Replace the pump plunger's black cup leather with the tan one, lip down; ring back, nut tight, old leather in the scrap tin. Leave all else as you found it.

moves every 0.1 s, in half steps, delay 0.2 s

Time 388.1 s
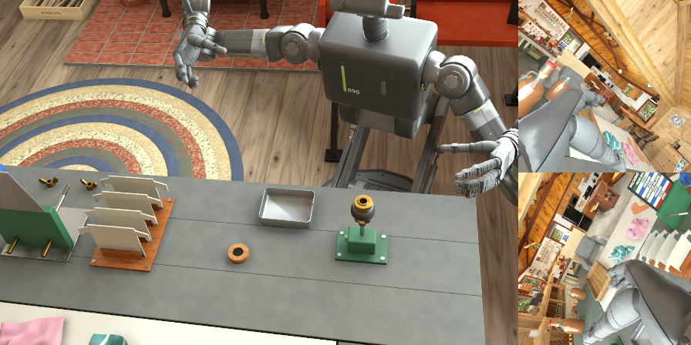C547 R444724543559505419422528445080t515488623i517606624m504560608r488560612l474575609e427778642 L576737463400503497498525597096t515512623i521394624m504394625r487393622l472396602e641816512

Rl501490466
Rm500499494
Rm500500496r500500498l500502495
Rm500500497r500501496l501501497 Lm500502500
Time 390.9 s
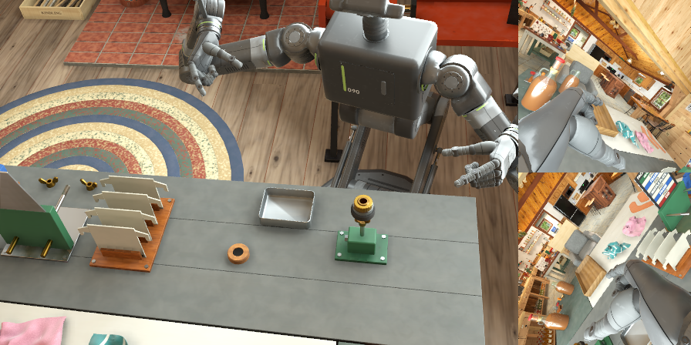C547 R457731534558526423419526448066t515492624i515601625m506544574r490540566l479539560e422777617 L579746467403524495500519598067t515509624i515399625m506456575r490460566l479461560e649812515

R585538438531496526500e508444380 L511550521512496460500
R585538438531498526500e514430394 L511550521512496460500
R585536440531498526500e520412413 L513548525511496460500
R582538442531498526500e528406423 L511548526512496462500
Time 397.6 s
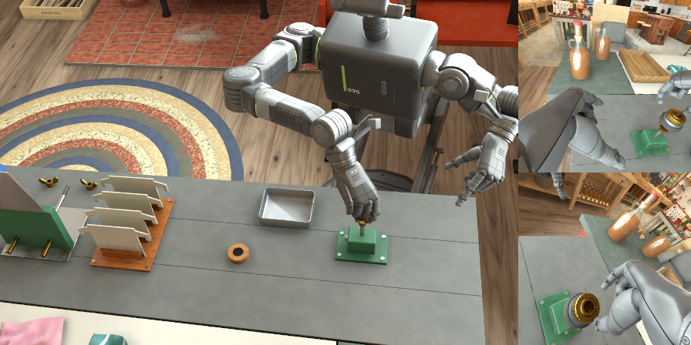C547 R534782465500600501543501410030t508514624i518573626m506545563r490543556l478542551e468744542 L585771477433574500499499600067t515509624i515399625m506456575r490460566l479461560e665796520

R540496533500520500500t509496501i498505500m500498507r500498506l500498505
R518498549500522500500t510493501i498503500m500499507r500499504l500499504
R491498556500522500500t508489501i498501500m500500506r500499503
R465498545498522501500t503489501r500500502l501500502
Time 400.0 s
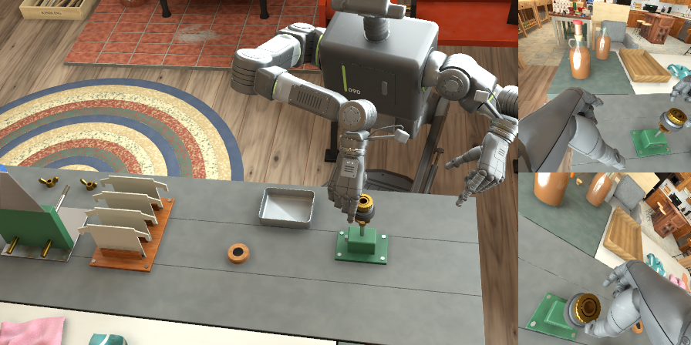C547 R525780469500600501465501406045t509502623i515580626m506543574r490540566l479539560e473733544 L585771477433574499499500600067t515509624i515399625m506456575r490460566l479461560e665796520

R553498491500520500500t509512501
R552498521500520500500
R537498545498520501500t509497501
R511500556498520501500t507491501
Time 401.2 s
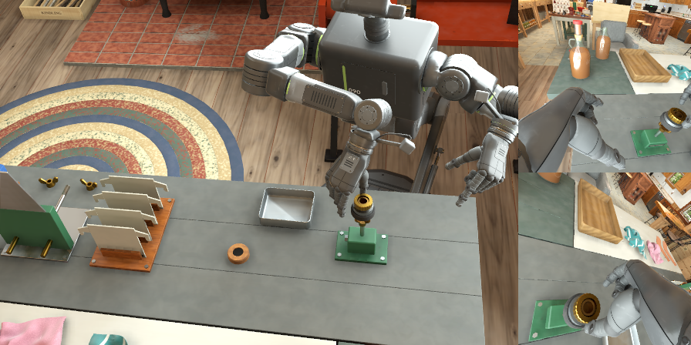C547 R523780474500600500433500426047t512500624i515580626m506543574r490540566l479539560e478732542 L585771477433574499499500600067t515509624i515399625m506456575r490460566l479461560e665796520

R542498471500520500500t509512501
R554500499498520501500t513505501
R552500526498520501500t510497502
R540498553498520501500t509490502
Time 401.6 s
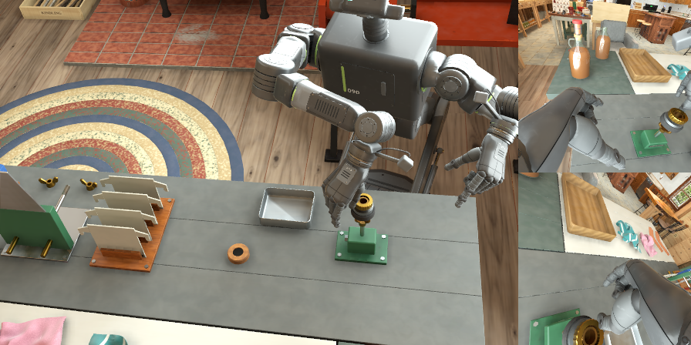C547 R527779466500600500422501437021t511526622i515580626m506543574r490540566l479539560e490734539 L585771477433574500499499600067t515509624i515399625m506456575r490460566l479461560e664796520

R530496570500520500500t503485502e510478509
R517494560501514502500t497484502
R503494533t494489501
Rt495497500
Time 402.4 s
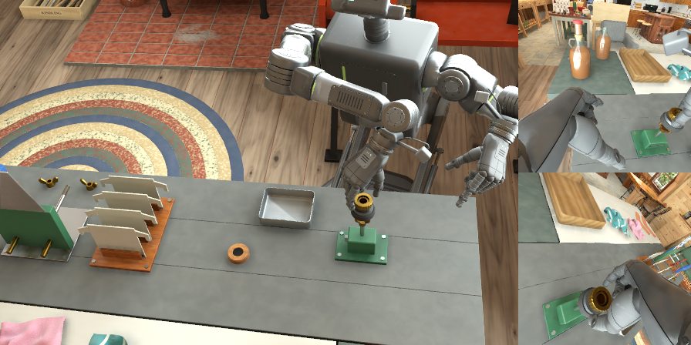C547 R533779477500600500415500448035t515512625i515580626m506543574r490540566l479539560e493730540 L585771477433574500499500600067t515509624i515399625m506456575r490460566l479461560e665796520

R440502506
R433502496
R441500479t500507500
R465500458500502500500t503511500
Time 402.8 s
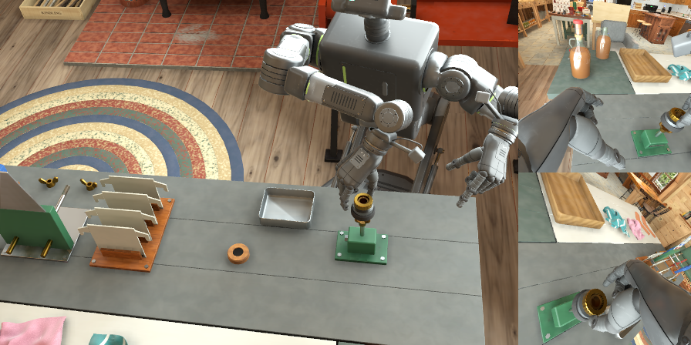C547 R525779478500600500415500448043t512504624i515580626m506543574r490540566l479539560e485730542 L585771477433574499499500600067t515509624i515399625m506456575r490460566l479461560e665795520

R492500445t507512500
R527500452t510509500
R555502470t510502500
R574500495t505498500
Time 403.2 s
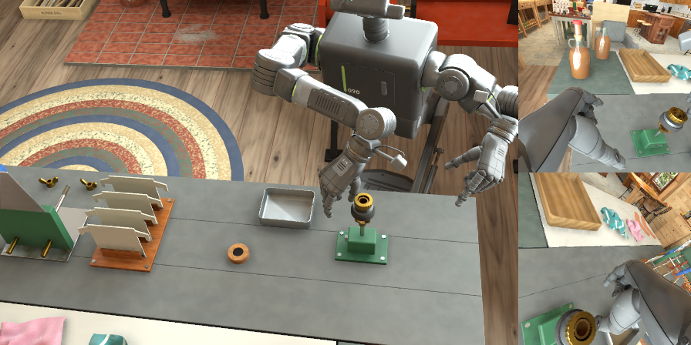C547 R520779470500600501414500448029t512518624i515580626m506543574r490540566l479539560e489732540 L585771477433574500499500600067t515509624i515399625m506456575r490460566l479461560e665796520

R571498520t502495501
R538494554t499495501
R507492569t497496501
R491494550
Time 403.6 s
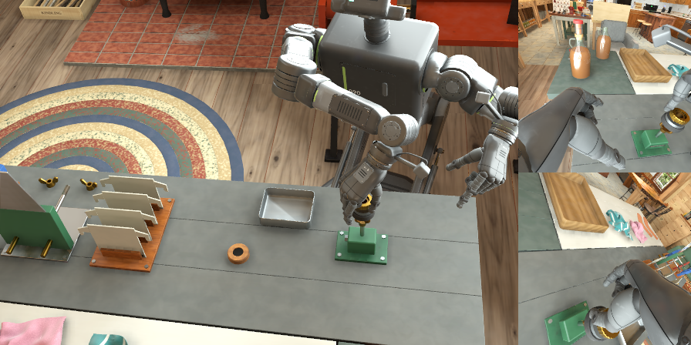C547 R534780469500600501414500448030t519517624i515580626m506543574r490540566l479539560e497732539 L585771477433574500499500600067t515509624i515399625m506456575r490460566l479461560e665795520

Rt497498500
R500498504
hold
R499498503500498500500t500502500i500499500
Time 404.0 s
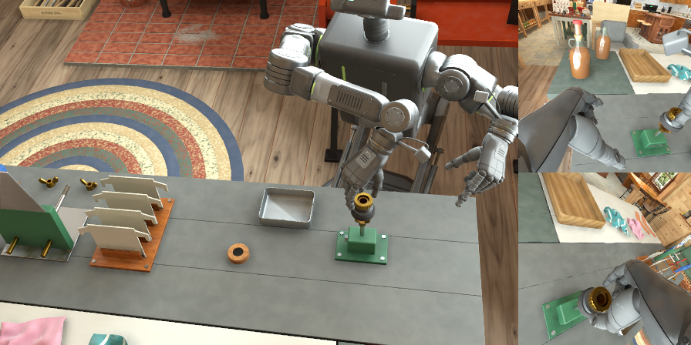C547 R533779477500600500414500448033t515514625i515580626m506543574r490540566l479539560e493730540 L585771477433574499499500600067t515509624i515399625m506456575r490460566l479461560e665796520

R499498503500474500500t500505500i500495500 L482498503
R499498503500440500500t500505500 L462498503
R497496503499414498500t500505500i500495500 L462498503
R497496503499406498500t500505500i500495500
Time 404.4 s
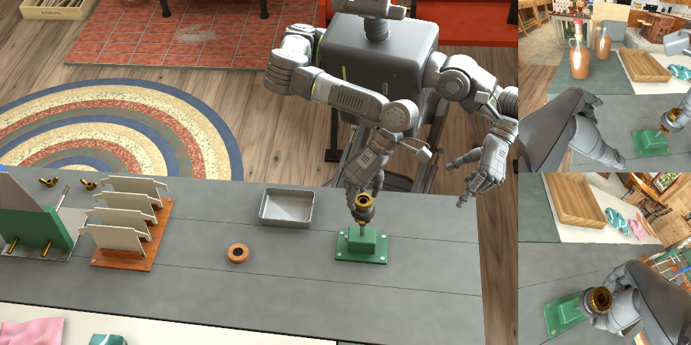C547 R533779477500600501425500434028t515517625i515576626m506543574r490540566l479539560e488730541 L582771477433574500499500600067t515509624i515399625m506456575r490460566l479461560e666793519

R499498503499406498500t500501500i500499500
R501500502500406500500t500504499i500495499l500500499
R499498503500406500500t500509498i500491498m500500497r500500497l500500498
R499498503500406500500t501511498i501489498l501500497 L499498503
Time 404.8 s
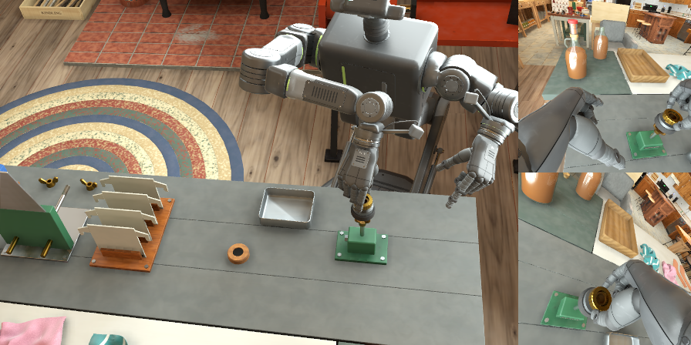C547 R533779477500600500472500404025t515519625i515574626m506543574r490540566l479539560e471733545 L580771477433574499499500600067t515509624i515399625m506456575r490460566l479461560e666790518

R497480503499430498500m500500497r500500497
R497454503t501512498i502488498m500500497r500500497l501501497
R483446501500494500500t500512498i501488498m500500497r500500497 L482498503
R464460496500506500500m500500497r500500497l500500498 L458498505
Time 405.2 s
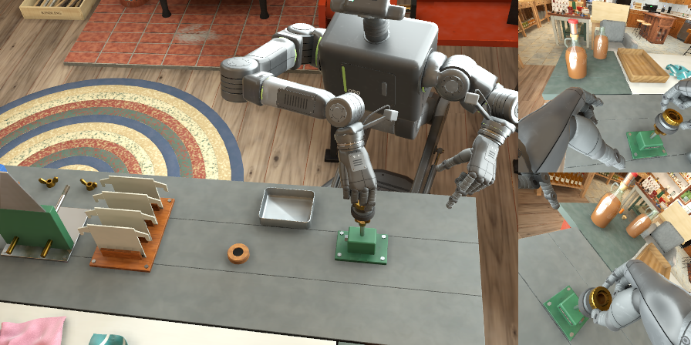C547 R533777477500600500526500403023t515520624i515573625m506543570r490540563l479539557e462738547 L579771477433574500499500600067t515509624i515399625m506456575r490460566l479461560e666791518

R443474494500510500500m500500497r500500497l500500498 L441498503
R441484494500510500500 L442500503
R453496496500510500500t501512498m500500497r500501498l500501498 L455500502e501444487
R464506496500508500500 L464498502e471506462
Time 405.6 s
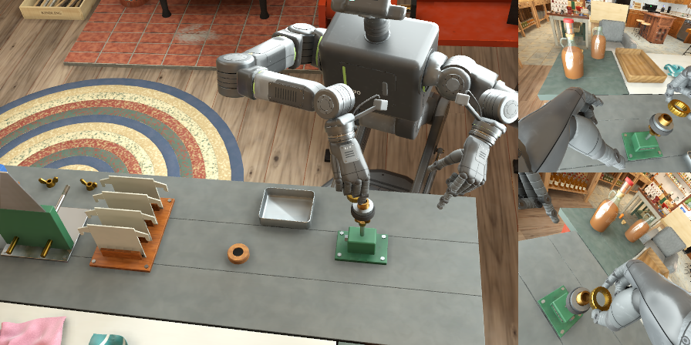C547 R525770476500600500523500403023t515520624i515573625m506543566r491540559l479540554e459736550 L572772477433575500499500600067t515509624i515399625m506456575r490460566l479461560e670774517

R468510496500508500500 L464498502e454540448
R466512497500508500500m500501499r499501499l500501499 L466500501e456540451
R465510500498506501500 L467498503
R462516498498508501500 L463498505
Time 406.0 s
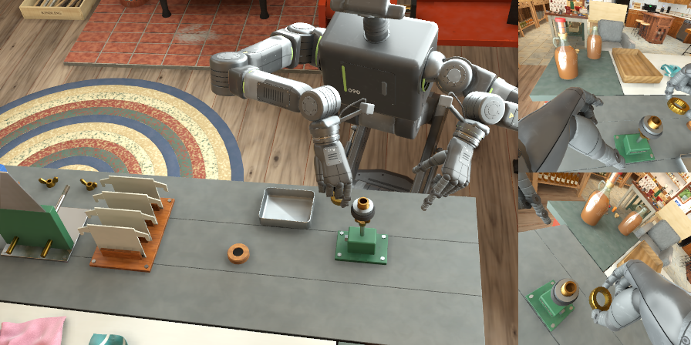C547 R518771474500600501517501401023t515520624i515573625m506543564r491541557l479540552e456738552 L564772477433574500499499600067t515509624i515399625m506456575r490460566l479461560e663778509

R453540496500512500500m500501499r500502499l500501499 L439498504
R440574493500518500500 L415502503e401522429
R436596492500520500500 L397504502e385516427
R437600494500520500500 L399502503
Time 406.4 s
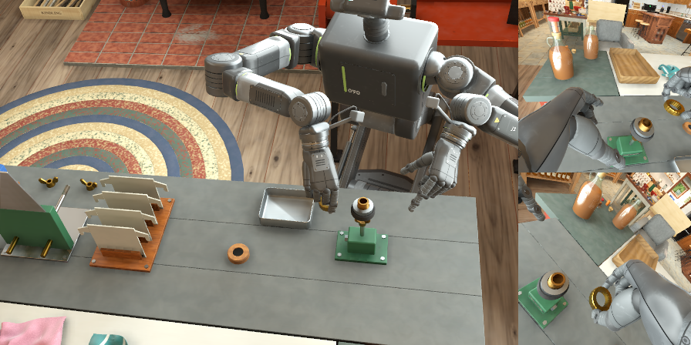C547 R510778473500600500510500401024t515520624i515573625m506545563r490542556l478542551e451742554 L555772477433574500499500600067t515509624i515399625m506456575r490460566l479461560e648783497

R444600496500520500500 L419500504
R443600494500520500500 L443498504
R446600495498520501500 L469498504
R448596494498520501500
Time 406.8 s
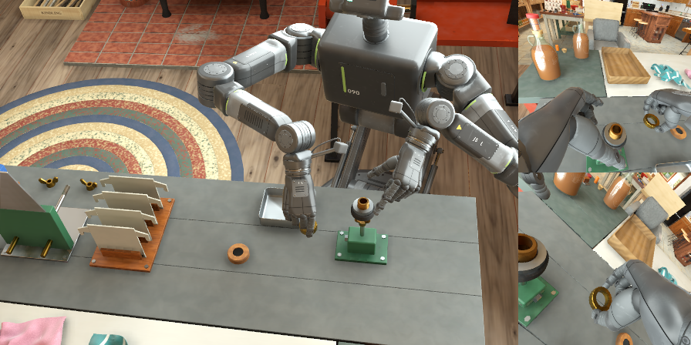C547 R497798471500600500496500400024t515520624i515573625m506545563r490543556l478542551e446752556 L537773477433575500499499600066t515509624i515399625m506456575r490460566l479461560e629784488

R462586497500514500500
R475574498500508500500
R489558500
R496544502
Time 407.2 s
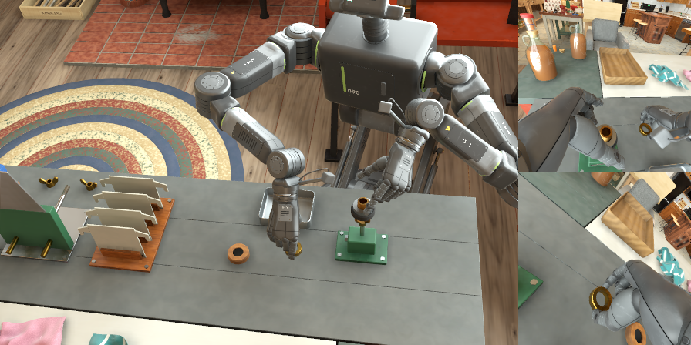C547 R488819470500600501485501401024t515520624i515573625m506545563r490543556l478542551e443761557 L534773477433574499499500600066t515509624i515399625m506456575r490460566l479461560e627785488

R499526503
hold
hold
hold
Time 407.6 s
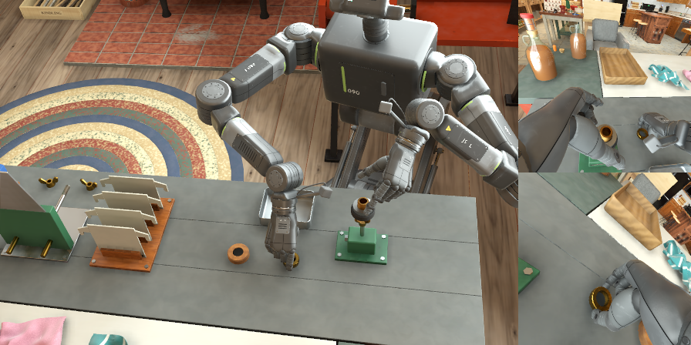C547 R487825470500600500484500401024t515520624i515573625m506545563r490543556l478542551e443765557 L534773477433574499499500600066t515509624i515399625m506456575r490460566l479461560e627785488

R501496502500502500500t501506499i501494499 L498520501t500494500i500504500
Rt500501500i500499500 L498542501t500488500i500510500
Rt500499500i500501500 L501556502t500488500i500509500
Rt500498500i500502500 L501550502498502501500t500489500i500506499
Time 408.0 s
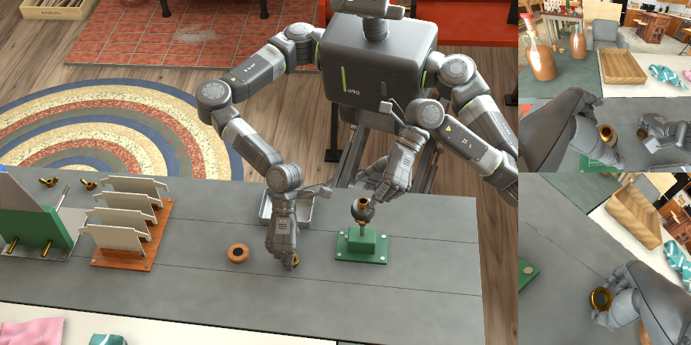C547 R487825470500600500484500401025t515520624i515573625m506545563r490543556l478542551e444765557 L534776477433574500499500600060t515505625i515403626m506456575r490460566l479461560e629787489

R499496503t500498500i500502500 L501532502t500487500i500507499
R499496503t500497500i500502500 Lt500487500i500510499
R499496503t500493500i500508500m500499504r500500503l500498503 Lt500489500i500511500
R499492503t500488500i500513500m500498507r500499504 Lt500501500i500504500
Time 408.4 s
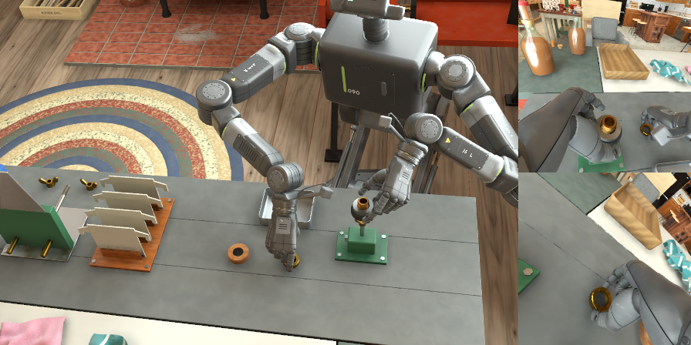C547 R488825470500600500483500401029t515517625i515576626m506545563r490543556l478542551e443764557 L534785477433574500500500600035t515487624i516416625m506456575r490460566l479461560e632791492

R501472502t500484500i500516500m500498507r500496505l501498506 Lt500497500i500505500m500500499r500500499l500500499
R503448503t500483500i500517500m500500506r500498505l500500504 Lt500490499i500510499m500500497r500500497l500500497
R513420505497502493500t500483499i500515499m500501505r500500504l500500502 Lt501482497i501517497m500500497l501500497
R523406508496506484500t500489498i500511498r500501503l500500502 Lt501483497m500500497r500500497
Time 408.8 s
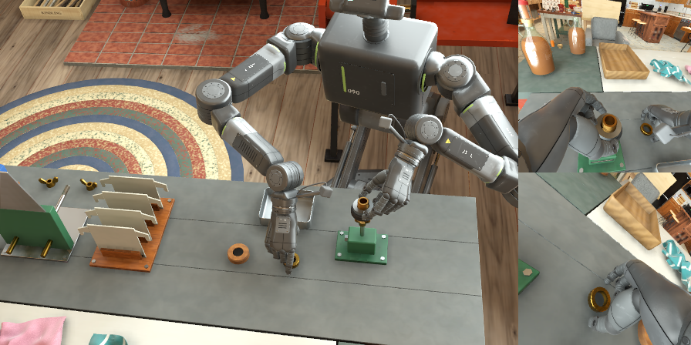C547 R488820470500600500483500401055t515499625i515595626m506543571r490540562l478540556e443762557 L534785477433574500500500600028t515483625i515424625m506456573r490460565l478461559e632791491

R535398511492510475500m500500502r500500502 Lt501482496i502517497m500500497r500500497l501499498
R545398514490512472500r500500502 L499494503m500500497r500500497l501500498
R549396514489514468500l501500501 L499474503m500500497r500500497l500500498
R550396511490514467500r500500501e500468506 L501450502m500500497r500500497l500500498
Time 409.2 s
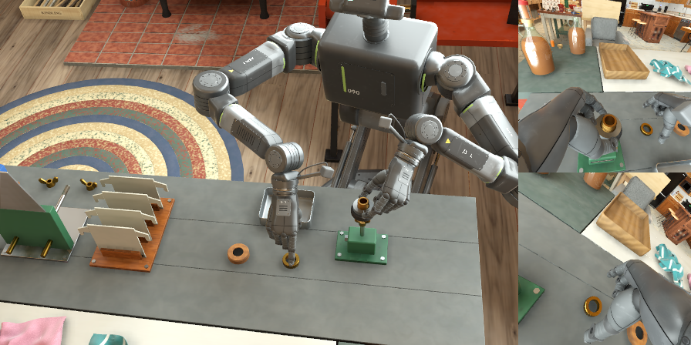C547 R493804471512599496479498402071t515489623i515605624m506544574r490540565l478540558e442756559 L534785477433574500500500600025t515481624i515425625m506456570r490460562l479460556e632791491

R551398513490514467500e502468506 L507426501t501485497i501516497m500500497l500500498
R554402514490512467500l500499501e503472503 L519420503m500500497r500499497l500499498
R563414517490514465500 L552442504i501515497m500500497l500499498
R572434517488514466500 L586472503m500499498e588480532
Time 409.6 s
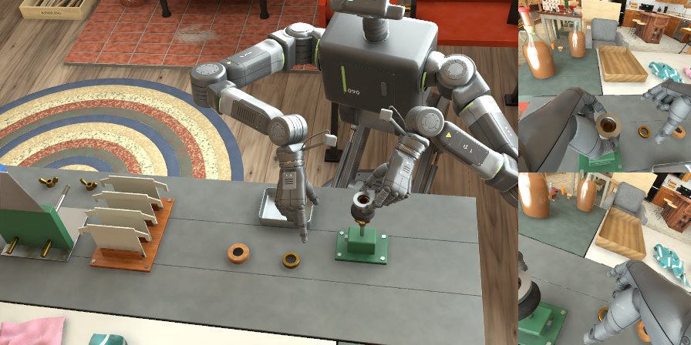C547 R506781473535593486468497405072t515488623i515606624m506544574r490540566l479539559e442749561 L536772477433574500500500600025t515481624i515425625m506456565r491460558l479460553e629785488

R589462521488514466500 L608492500m500499498r499499499l500499499e626486562
R598490522489512468500 L611500501t501486498e637482583
R579506519492510475500 L594504502e622472589
R553508512495508483500 L577502502i502514498r500498499
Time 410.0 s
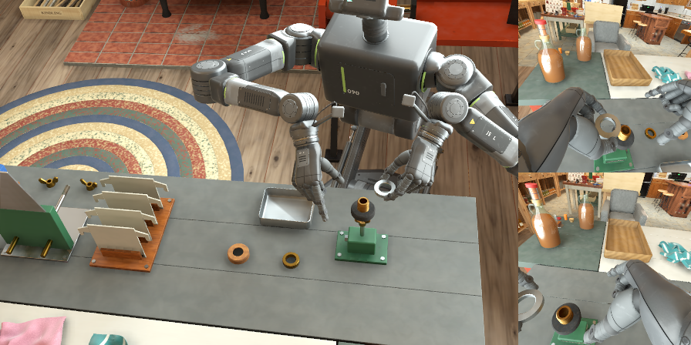C547 R520772476551582476460498409072t515488623i515606624m506544574r490540566l479539560e445749558 L552769477433574499499500600026t515481624i515425625m506455563r490459556l478459551e650781499

R533506510496504486500 L566502502i502513498
R520504507 L555500503t502487498i502512498e603366626
R509500505498500496500 L547498504t501488498e574346629
R502496504 L545496503i501512498e546380613
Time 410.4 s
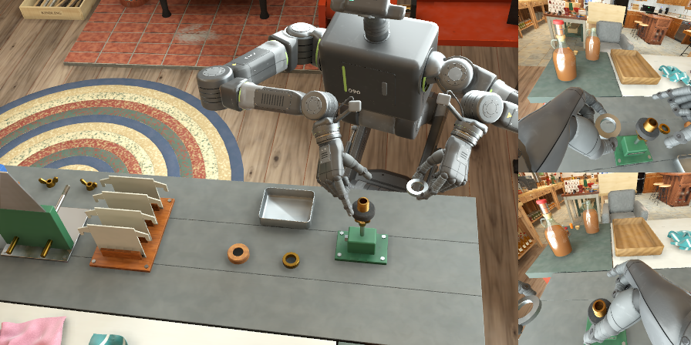C547 R532774477559575471455500411072t515488623i515606624m506544574r490540566l479539560e447752555 L568771477433574500500500600026t515481624i515425625m506455562r490457556l478458551e672766520

L544498501e527418595
L545498498
L548500499
L551500502
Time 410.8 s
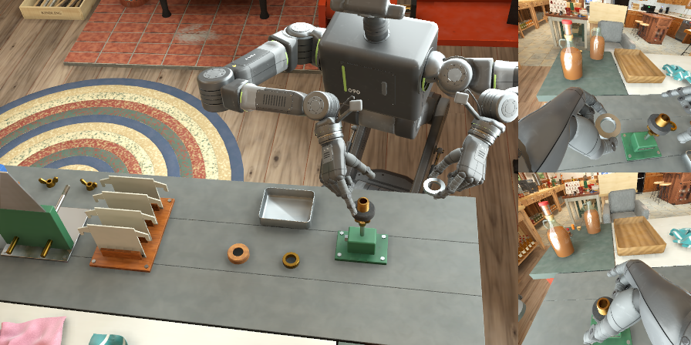C547 R532774478560574470455500411072t515488623i515606624m506544574r490540566l479539560e447752555 L577771477433574500500500600026t515481624i515425625m506455562r490457556l478458551e679746539

L538498503
hold
hold
hold
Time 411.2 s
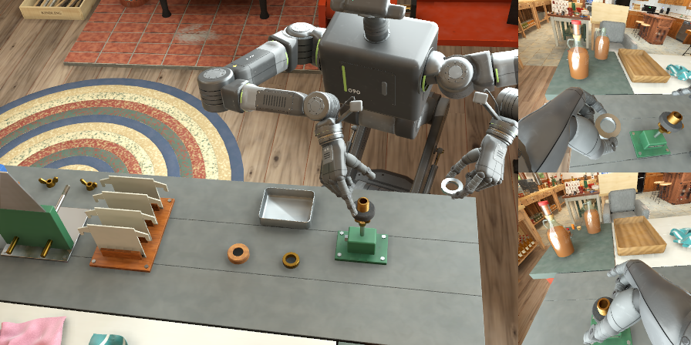C547 R533774478560574470455500411072t515488623i515606624m506544574r490540566l479539560e447752555 L585771477433574499500501600026t515481624i515425625m506455562r490457556l478458551e680742550

hold
hold
hold
R499498503
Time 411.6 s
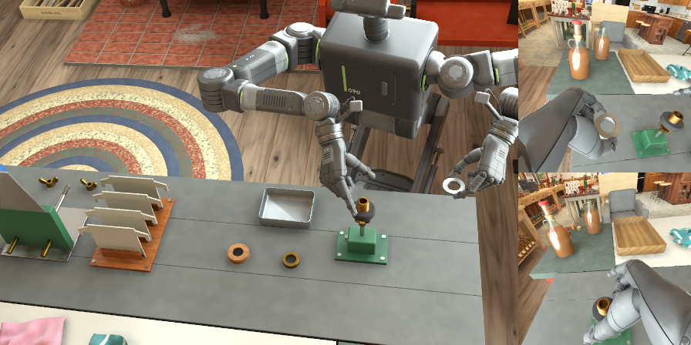C547 R532774478560574470455500411072t515488623i515606624m506544574r490540566l479539560e447752555 L585771477433574500500500600026t515481624i515425625m506455562r490457556l478458551e680742549

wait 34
R497514503500502500500
R497532503
R497548503
R499552503
R499550503
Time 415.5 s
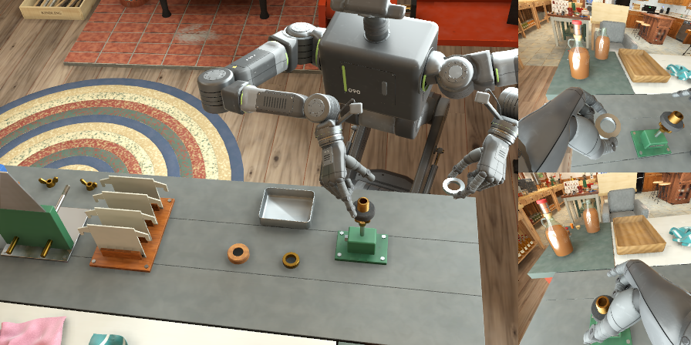C547 R532779478560574470454500411072t515488623i515606624m506544574r490540566l479539560e447755555 L585771477433574500500500600026t515481624i515425625m506455562r490457556l478458551e680742549

R499540503
R499522503
hold
hold
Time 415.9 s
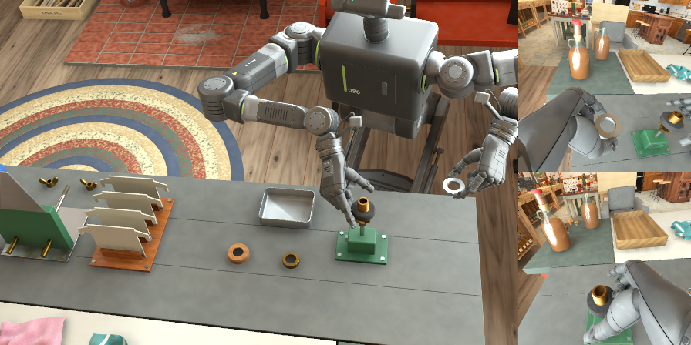C547 R532788478560574470455500411072t515488623i515606624m506544574r490540566l479539560e446760554 L585771477433574500500500600026t515481624i515425625m506455562r490457556l478458551e680742549

Lt502489498i501511498
hold
hold
Lt501487498i501512498
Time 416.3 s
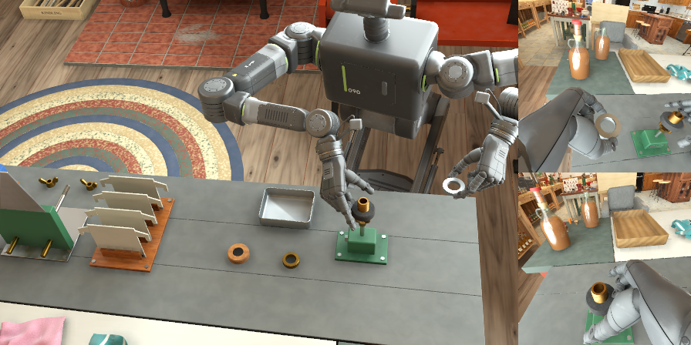C547 R532788478560574470454500411072t515488623i515606624m506544574r490540566l479539560e446760554 L585771477433574500500500600026t515481624i515425625m506455562r490457556l478458551e680742549

Lt501486498i501514498
hold
hold
Lt501488498i502512498
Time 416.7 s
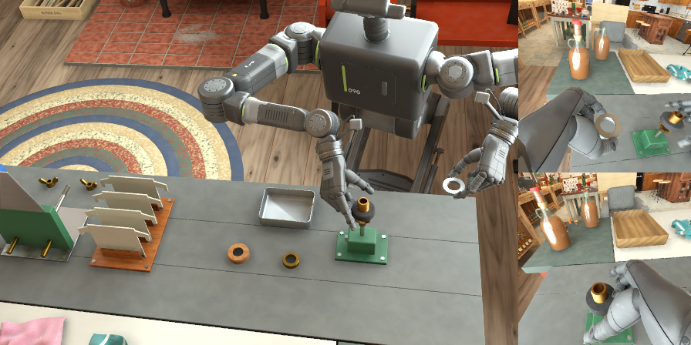C547 R532788478560574470454500411072t515488623i515606624m506544574r490540566l479539560e446760554 L585771477433574500500500600026t515481624i514425625m506455562r490457556l478458551e680742549

Rt500506502i500493502 Lt501489498i502511498
Rt500512502i500487502 Lt500490498i502510498
Rt500516501i500484501 Li501509498
Rt500511500i500488500 Lt500489498i501511498
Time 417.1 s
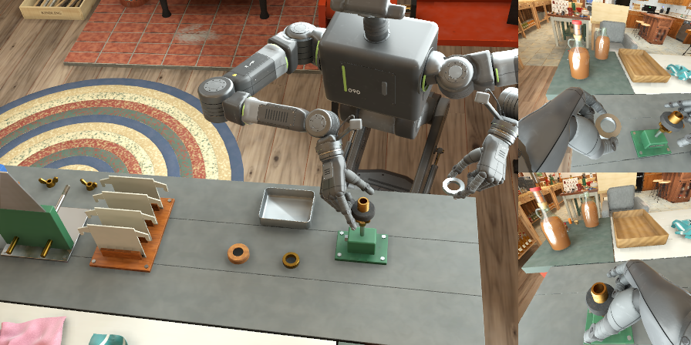C547 R532788478560574470454500411062t515494625i515598625m506544574r490540566l479539560e446760554 L585771477433574500500500600027t515481624i515425625m506455562r490457556l478458551e680742549

Rt500508500i500489500 Lt501485497i501515497
Rt500510500i500489500 Lt502483497i502517497
Rt500510500i500495500 Lt502482497i502518497
Rt500503500 Lt502483497
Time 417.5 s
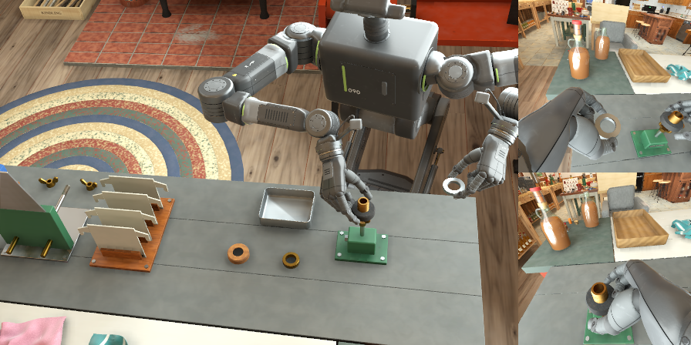C547 R532788478560574470454500411037t515511625i515580626m506544574r490540566l479539560e446760554 L585771477433574500500500600026t515481624i515425625m506455562r490457556l478458551e680742549

Ri500496500m500500499r500500499l500500499 Li502516497
Rt501506499i501488499m500500497r500500497l501501498 Lt501485497i502515497
R499496503t501514498i502483497l501500497 Lt501487498i502513498
R499478503m500500497r500500497l501501497 Lt501488498i502512498
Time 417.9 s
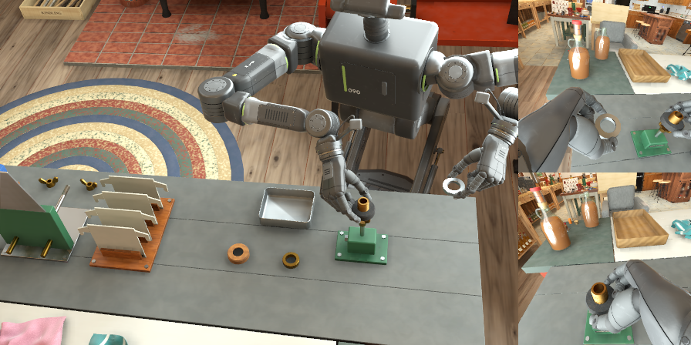C547 R532788478560574470454500411034t515513625i515578625m506544572r490540564l479539558e446760554 L585771477433574500500500600026t515481624i515425625m506455562r490457556l478458551e680742549

R499452503t501517498i502481497m500500497r500500497
R498424505t500516498i501482497m500500497r500500497l500500498 Lt501488498
R494410507500502500500t500515498i501484497m500500497r500500497l500500498
R472424525503510503500t500514498i501485498m500500497r500500497l500500498
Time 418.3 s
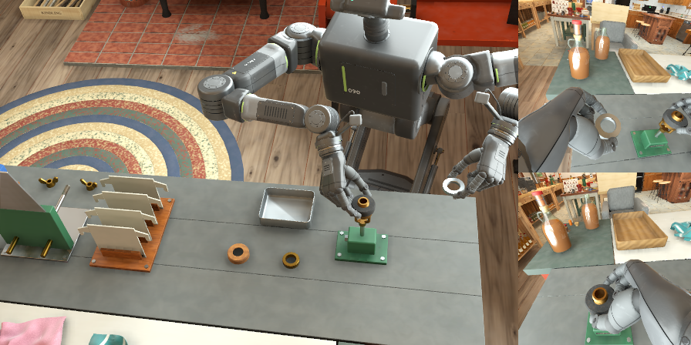C547 R532778478560574470454500411033t515513624i515577625m506544569r490540561l479540555e447756555 L585771477433574500500500600026t515481624i516425625m506455562r490457556l478458551e680742549

R443452546508520508500t501512499i502487499m500500497l500501498
R422488561510528509500t501511499i502488499m500500497r500501498l500501498
R415514566511532511500t500510499i501489498m500500497l500501498
R419544565514534512500t500509500i500491499m500501498r499501498
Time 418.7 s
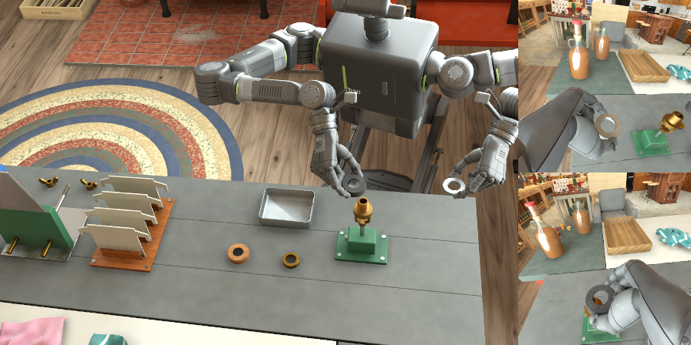C547 R521770486552578466442502418034t515512624i515577626m506544565r490541558l479541552e443748560 L585771477433574500500500600026t515481624i516425625m506455562r490457556l478458551e680742549

R427564559514534512500t500508500r499501499l500501499e476500532
R435580551514534512500i501492499
R438584548512534512500t501510499r500502499
R440586549514532512500i501491499
